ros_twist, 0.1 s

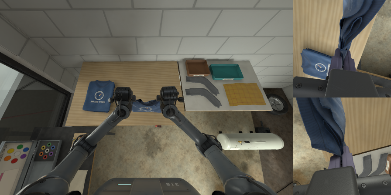R 442 -105 368, 17 0 -98, 98 1 17, 7. L 439 108 368, 17 0 -98, -98 0 -17, 8. Base. Head 0 69. Camera 216 0 1011, 36 0 -93, 0 -100 0

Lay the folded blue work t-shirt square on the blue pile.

right_twist: {linear: {x: 0.000, y: 0.000, z: 0.000}, angular: {x: 0.00, y: 0.00, z: 0.00}}
right_gripper: {position: 0.005}
left_twist: {linear: {x: 0.000, y: 0.000, z: 0.000}, angular: {x: 0.00, y: 0.00, z: 0.00}}
left_gripper: {position: 0.007}
cmd_vel: {linear: {x: -0.005, y: 0.215}, angular: {z: -0.02}}
head: {pan: 0.00, tilt: 0.00}
